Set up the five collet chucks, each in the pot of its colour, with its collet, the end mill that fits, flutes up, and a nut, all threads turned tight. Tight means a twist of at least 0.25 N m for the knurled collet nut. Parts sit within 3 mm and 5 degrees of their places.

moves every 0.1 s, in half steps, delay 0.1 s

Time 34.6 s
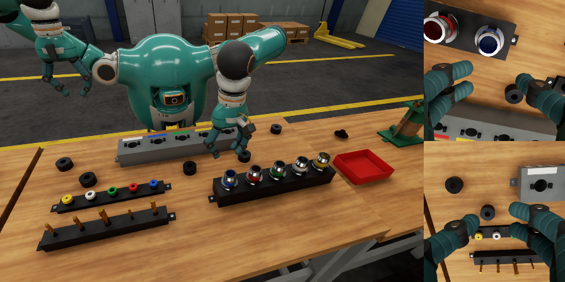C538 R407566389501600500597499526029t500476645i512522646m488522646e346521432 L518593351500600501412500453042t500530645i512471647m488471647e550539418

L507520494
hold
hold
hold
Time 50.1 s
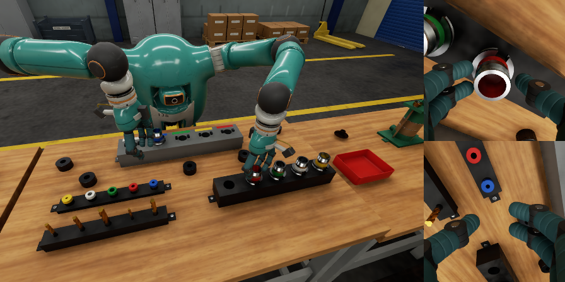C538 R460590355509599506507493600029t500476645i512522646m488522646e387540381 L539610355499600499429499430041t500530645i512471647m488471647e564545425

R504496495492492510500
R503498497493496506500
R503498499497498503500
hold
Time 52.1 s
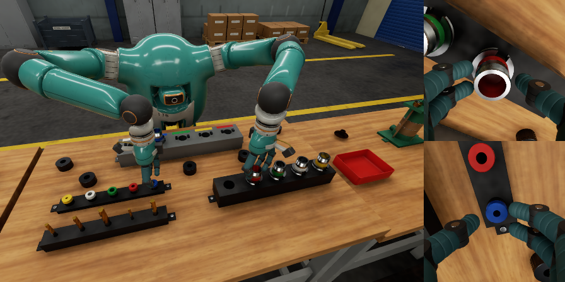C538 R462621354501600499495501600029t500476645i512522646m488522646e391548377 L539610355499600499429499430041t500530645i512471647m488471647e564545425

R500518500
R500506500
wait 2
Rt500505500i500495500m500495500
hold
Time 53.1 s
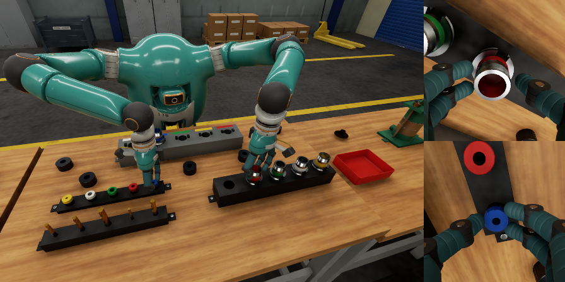C538 R462624354501600499494501600018t500482646i512518647m488517647e392550376 L539610355499600499429499430041t500530645i512471647m488471647e564545425

Rt500507497i500494498m500495498
Rt500511495i500491496m500491496
hold
Rt500511496i500490497m500490497
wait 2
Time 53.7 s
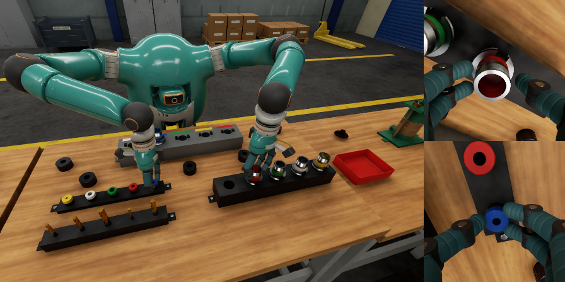C538 R462624354501600499495501600016t500483645i512517646m488517646e392550376 L539610355499600499429499430041t500530645i512471647m488471647e564545425

R502484501 Lt500496500i500505500m500505500
R501466503500498500500
R499458513500490500500 Lt500496500i500505500m500505500
R498456527499480502500 Lt500496500i500505500m500505500
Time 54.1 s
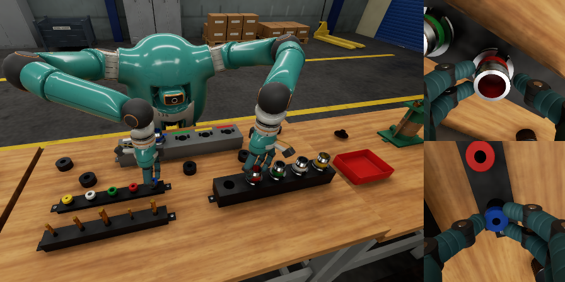C538 R462620354501600499494501600016t500483645i512516646m488516647e391549377 L539610355499600499429499430036t500527645i512474647m488475647e564545425

R497450542500472500500 Lt500496500i500505500m500501500
R497448552500468500500 Lt500496500i500501500m500499500
R496448556500466500500 Lt500495499i500505499m500505499
R498450557502466501500 Lt500484494i500513495m500515495
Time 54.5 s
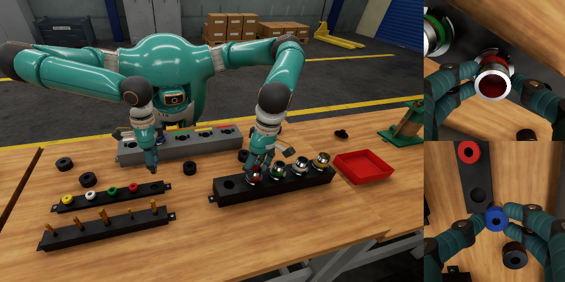C538 R461610363501600499475501597016t500483645i512516646m488516647e388543379 L539610355499600499429499430031t500524646i512477647m488476647e564545425

R499452559502466501500 Lt500475488i500522491m500523491
R498454561502468501500e494470515 L500496500t500473487i500523491m500524491
R496454561502468501500 L499478502t500473487m500524491
R497456563500466500500 L499458502
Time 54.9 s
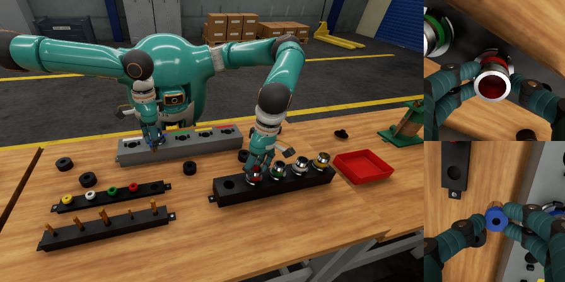C538 R461599376501600500451501587016t500483645i512516646m488516647e386537382 L539610355499600500429499430026t500522645i512479646m488478646e564545425

R498460568500466500500 L498444499
R495466569501468503500 L499442502500502500500
R495478562501470503500 L498448512500510500500
R498490555502474501500 L496462522500520500500
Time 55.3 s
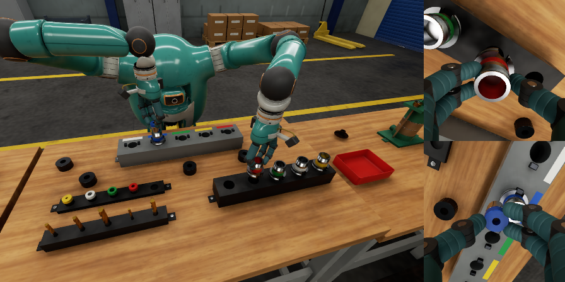C538 R460590391500600499430501572016t500483645i512516646m488516647e385533384 L539600355499600499428499431026t500522644i512480646m488478646e563541426

R500508539502480501500 L493472536501528498500e514478525
R499518519500486500500 L489478545501534498500e521482529
R499514508500492500500 L488482549500536500500e524484533
L487486551500536500500
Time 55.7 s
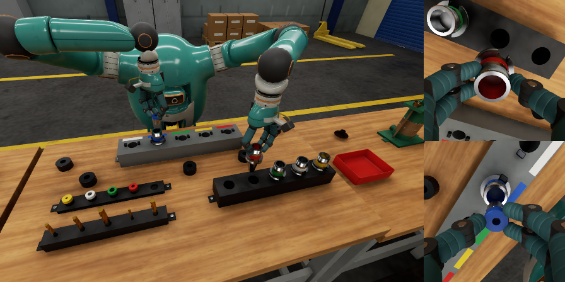C538 R460591399500600499420500559016t500483645i512516646m488516647e387532384 L537594362500600499416499446026t500522644i512480646m488478646e567537431

R500500500 L487486551500536500500
L489486551502536501500
L489486551503536499500
L487488551501536498500
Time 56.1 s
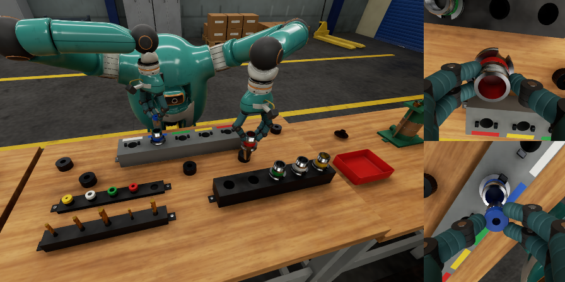C538 R460592399500600500419500558016t500483645i512516646m488516647e387532384 L534591373500600499404499472026t500522644i512480646m488478646e572535438

L487488551500536500500
L489490551502536501500
L489490551502536501500
L487490551500536500500e515494529
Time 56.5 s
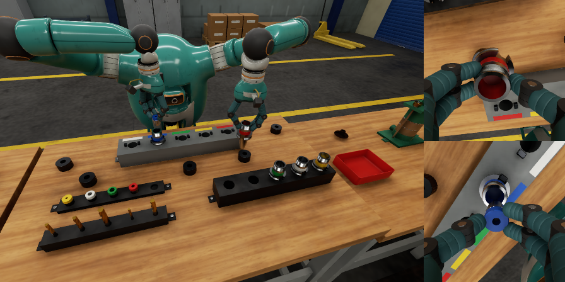C538 R460592399500600500419500558016t500483645i512516646m488516647e387532384 L531589386500600500400500503026t500522644i512480646m488478646e577535446

L487490551500536500500e513492528
L489492551503536499500e513496527
L489494551503534499500e512498524
L487494551500534500500e513500527
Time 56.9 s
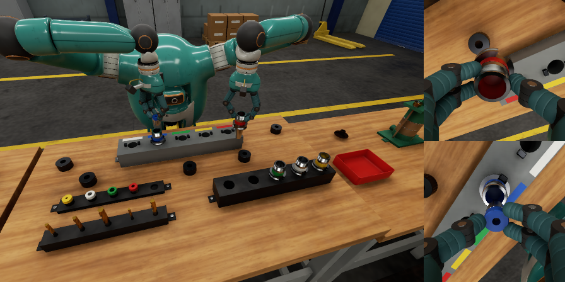C538 R460592399500600500419500558016t500483645i512516646m488516647e387532384 L529588396500600499404501527026t500522644i512480646m488478646e579534451

L487494551500536500500e512498526
L488498553500536500500
L489498551500536500500
L488502549502536501500
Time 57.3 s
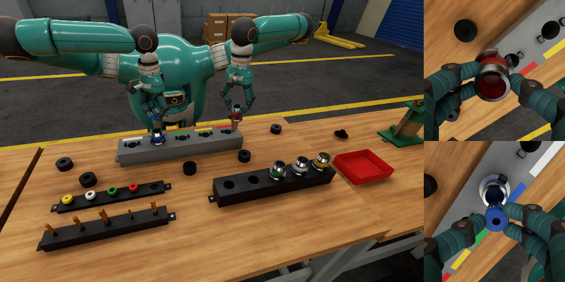C538 R460592399500600500419500558016t500483645i512516646m488516647e387532384 L526588408501600499415501552026t500522644i512480646m488478646e582534457

L489510541503530499500
L493514529500524500500
L496508516500514500500
hold
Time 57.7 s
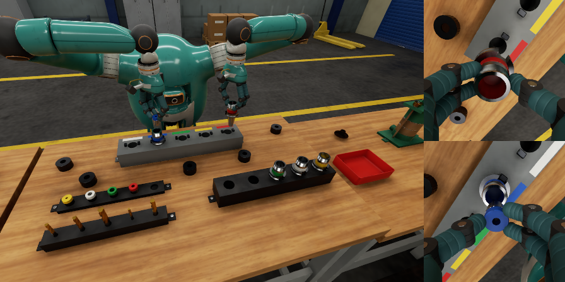C538 R460592399500600500419500558016t500483645i512516646m488516647e387532384 L524590417501600499430501571026t500522644i512480646m488478646e584535461

hold
hold
R496514494503500499500 L491512495502500501500
R492526488505500498500 L485526490503498499500
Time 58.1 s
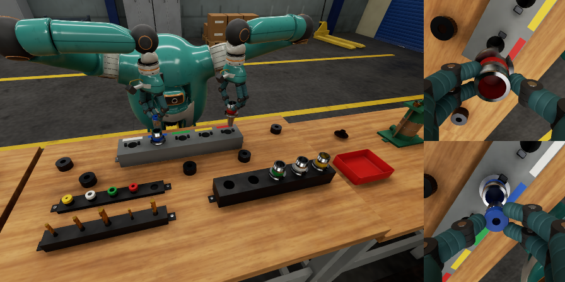C538 R460592399500600500419500558016t500483645i512516646m488516647e387532384 L524590417501600499431501572026t500522644i512480646m488478646e584535460

R494528489 L489534489503498499500
R498520495 L496538494e498506489
R499514502 L499542502e500508494
R501510503e500498500 L501540503e502512494
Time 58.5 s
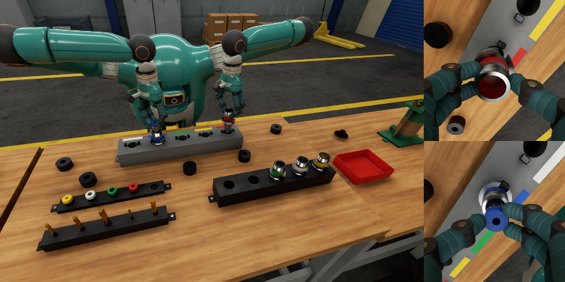C538 R459597397501600502419500559016t500483645i512516646m488516647e385536383 L521598415501600501430500571026t500522644i512480646m488478646e583537456

R500506500 L500534500e504512495
L500528500
L500524500
L500516500
